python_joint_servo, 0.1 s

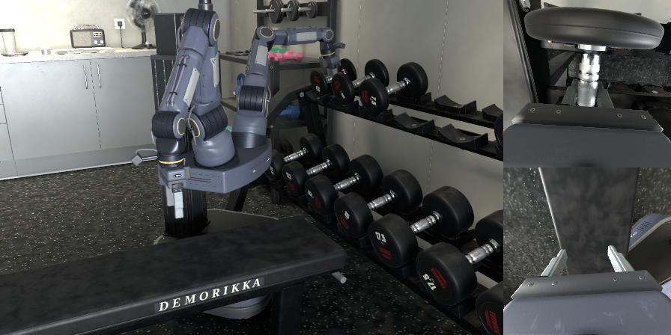R joints 28 14 -56 110 13 42 -133, 140 -559 617, 0 0 -100, -70 71 0, 79. L joints -75 -29 -107 63 -43 77 0, 282 713 794, 19 18 -96, 70 -71 0, 33. Torso joints 225. Camera 763 -1534 1096, -36 88 -31, 93 37 -2
right.servo_j([0.480, 0.248, -0.976, 1.924, 0.222, 0.741, -2.321])
right.gripper.move(0.079)
left.servo_j([-1.310, -0.506, -1.864, 1.097, -0.756, 1.337, -0.002])
left.gripper.move(0.033)
torso.move(0.225)

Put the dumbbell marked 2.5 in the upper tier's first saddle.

left.servo_j([-1.308, -0.504, -1.863, 1.096, -0.755, 1.341, -0.004])
left.gripper.move(0.060)
